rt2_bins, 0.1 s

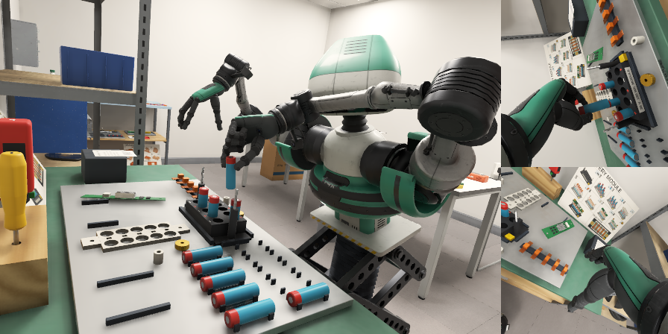R 421 -308 185, 0 0 -100, 100 0 0, 96, tips 15 -12 123, 21 106 124, 4 106 125, -13 107 122, -28 104 102. L 489 14 154, 65 46 -61, -55 83 4, 6, tips 15 -32 124, 15 -62 125, 7 -45 63, -10 -43 56, -22 -42 51. Base. Camera 821 587 313, -54 -81 -24, -84 52 13

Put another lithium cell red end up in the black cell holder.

0 128 128 128 128 128 128 0 128 128 128 128 128 128 128 128 128 128 128 128 128 128 128 128 125 118 129 123 129 255 128 128 128 128 128 128 128 128 128 128 128 128 128 128 128 128 128 128
